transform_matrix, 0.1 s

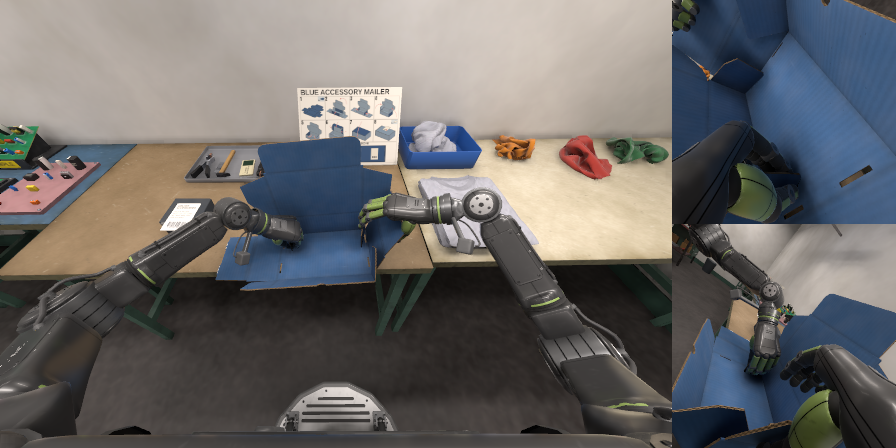R 465 -105 150, 14 46 -88, 23 85 48, 72, tips 16 1 124, 21 88 125, 4 88 125, -12 88 122, -28 89 109. L 520 131 20, 28 3 -96, -12 99 0, 0, tips 15 -36 124, 19 -50 123, 5 -47 124, -12 -48 120, -27 -50 108. Base. Head 0 48. Camera 96 -5 584, 67 0 -74, 0 -100 0
right matrix: -0.962 0.235 0.139 0.465 0.273 0.845 0.460 -0.105 -0.010 0.480 -0.877 0.150; gripper: 0.072; thumb: 0.016 0.001 0.124; index: 0.021 0.088 0.125; middle: 0.004 0.088 0.125; ring: -0.012 0.088 0.122; little: -0.028 0.089 0.109
left matrix: -0.953 -0.117 0.280 0.520 -0.112 0.993 0.034 0.131 -0.282 0.001 -0.959 0.020; gripper: 0.000; thumb: 0.015 -0.036 0.124; index: 0.019 -0.050 0.123; middle: 0.005 -0.047 0.124; ring: -0.012 -0.048 0.120; little: -0.027 -0.050 0.108
base: 0.000 0.000 0.000
head: -0.002 0.836

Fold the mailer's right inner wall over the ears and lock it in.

right matrix: -0.975 0.200 0.094 0.470 0.221 0.901 0.372 -0.073 -0.010 0.384 -0.923 0.131; gripper: 0.069; thumb: 0.016 0.005 0.125; index: 0.021 0.089 0.125; middle: 0.004 0.089 0.125; little: -0.028 0.090 0.109
left matrix: -0.961 -0.105 0.258 0.514 -0.101 0.994 0.029 0.126 -0.259 0.001 -0.966 0.006; thumb: 0.018 -0.066 0.110; index: 0.020 -0.040 0.119; middle: 0.005 -0.042 0.121; little: -0.027 -0.049 0.108
base: 0.000 0.000 0.002
